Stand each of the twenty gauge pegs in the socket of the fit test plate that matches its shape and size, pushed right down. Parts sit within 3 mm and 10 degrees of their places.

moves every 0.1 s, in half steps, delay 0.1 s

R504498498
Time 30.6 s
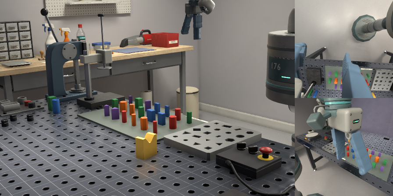C513 R552533670499600500543501410090e606396640

B505498500
B516492500
B530485500
B538480500
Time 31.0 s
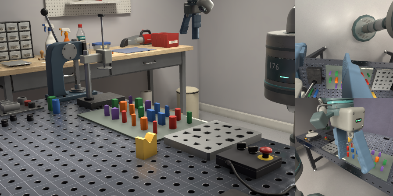C513 R548533670499600500543501410090e603397640

B538481500
B528486500
B514493500
hold
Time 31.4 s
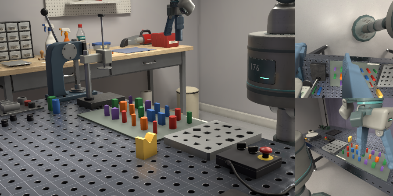C513 R531534670500600500543500410090e588397641

hold
hold
hold
R485508487500498500460
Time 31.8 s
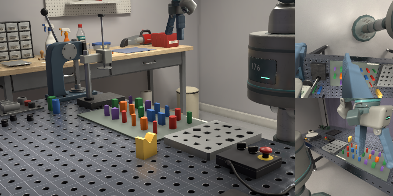C513 R533533670499600500543501410090e587396641

R475516472500496500460
R454528453500496500460
R437536442500494500464
R428544436500492500500
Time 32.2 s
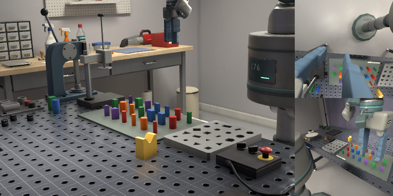C513 R525538664500600500545500411043e582399640

R427546434501492502500
R428546433499492503500
R428546433499492503500
R429550435498492501500
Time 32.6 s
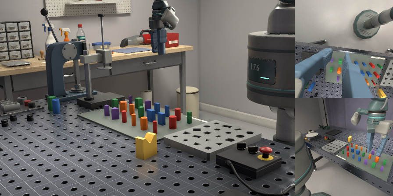C513 R510547650500600501550500413033e569407635

R430556437498492501500
R435564441499492503500
R442572446499492503500
R453580454499492503500
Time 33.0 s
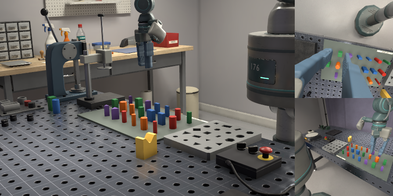C513 R496560638501600500555500416033e556420629

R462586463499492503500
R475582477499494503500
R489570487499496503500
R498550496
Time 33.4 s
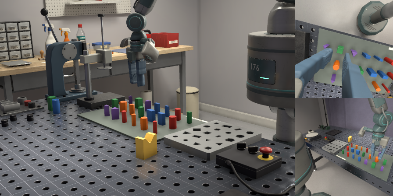C513 R488577631501600500559500419033e545435625

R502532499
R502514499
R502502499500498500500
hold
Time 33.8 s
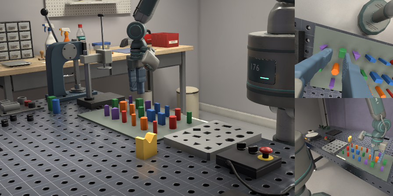C513 R488583631500600500559500419033e542441625

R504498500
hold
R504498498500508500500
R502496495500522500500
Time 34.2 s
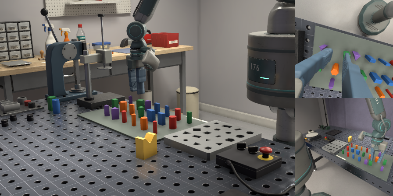C513 R488584631500600500560500420033e542441625

R500498491501534502500
R498498492501538502500
R500498491500538500500
R501498493500538500500
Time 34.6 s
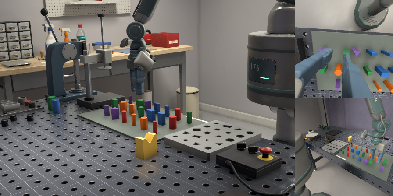C513 R487584630500600500540500408033e542441624

R500498491500538500500
R500498491501538502500
R500496491501538502500
R501496493500536500500
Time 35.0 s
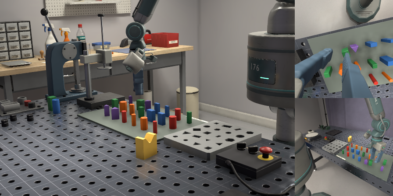C513 R487584628500600500510500400033e542441623

R501498493500536500500
R500500491500538500500
R500498491501538502500
R500496491501538502500
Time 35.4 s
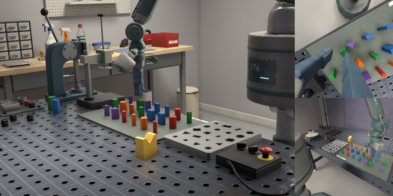C513 R486584626500600500486500401033e541442623

R501496493500536500500
R501498493500536500500
R500498491500536500500
R500498491500538500500
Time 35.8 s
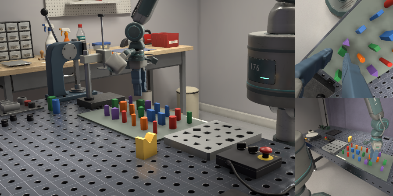C513 R486584625500600500461500408033e541442622

R500498491500538500500
R501498493501538502500
R501498493501528502500
R502496495501514502500
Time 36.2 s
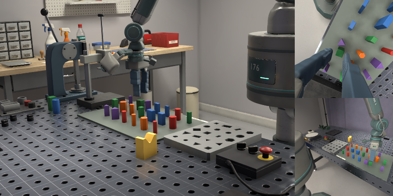C513 R485584624500600500438500422033e541442621

R502496499500504500500
R503496501
hold
R504498498
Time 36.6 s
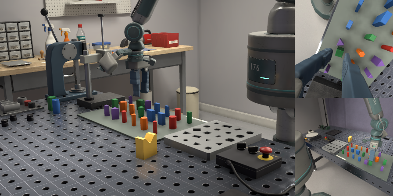C513 R485584623500600500435500424033e541442621

hold
R505496497
R505494497
hold
hold
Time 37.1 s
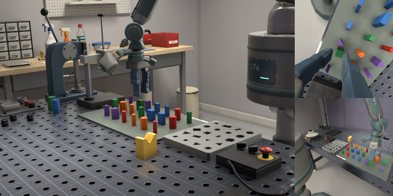C513 R486584623500600500435500424033e541442620

hold
R503508501500502500500
R501520502501506502500
R503534501
R502536499
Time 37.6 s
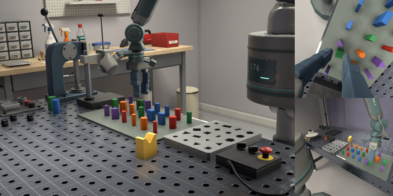C513 R486586623500600500434500425033e540443620

R504532498
R502520499
R505510502
R506502504
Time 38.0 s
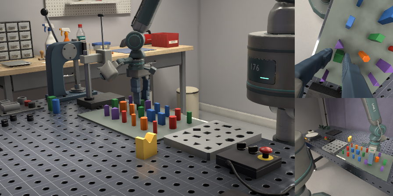C513 R486593623499600500433500426033e538449621

hold
hold
hold
R502496499500500500467
hold
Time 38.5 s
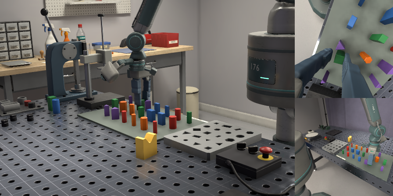C513 R486594624499600500433500426033e538449621

hold
R502498499
hold
hold
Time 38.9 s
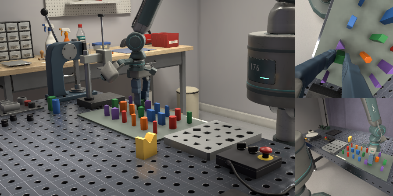C513 R486593624499600500433500426022e538449621

R502490499
R502476499
R504458498
R504446498
R513436485500496500500
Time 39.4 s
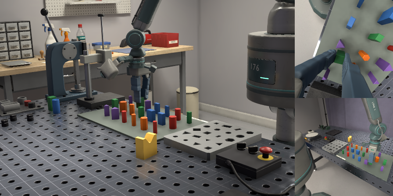C513 R486590624499600500433499426022e539446621

R527430460500490500500
R542440432500484500500
R556464411499480498500
R563486402499478498500
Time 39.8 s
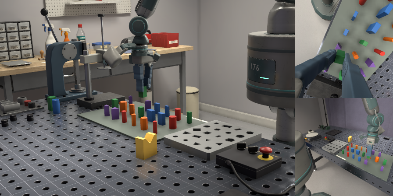C513 R490577617498600500438499422022e545434616

R563494397497478499500
R564496396497478499500
R565498398497478499500
R565498398498478501500
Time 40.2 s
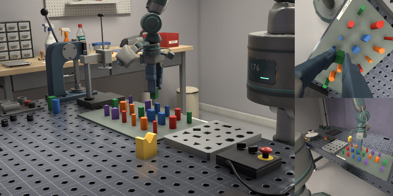C513 R503576596499600499451499413022e549428603

R563498399498480501500
R563498399497480499500
R563498399497478499500
R565498398497478499500
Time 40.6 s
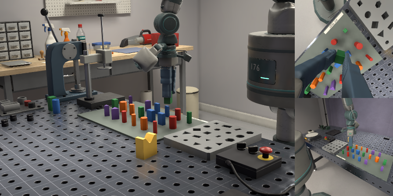C513 R515576575498600499464498407022e554425589

R563498397498478501500
R562502400499480498500
R561512402499480498500
R551528419497482499500
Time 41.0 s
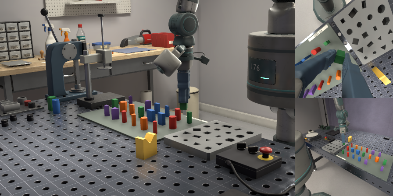C513 R528576555498600498479498402022e562424574

R536546446497488499500
R518550473497494499500
R507542492
R503524501
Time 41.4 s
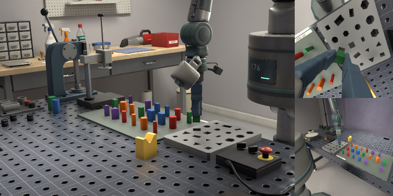C513 R536584542499600498488498401022e563431564

R502510504
hold
hold
hold
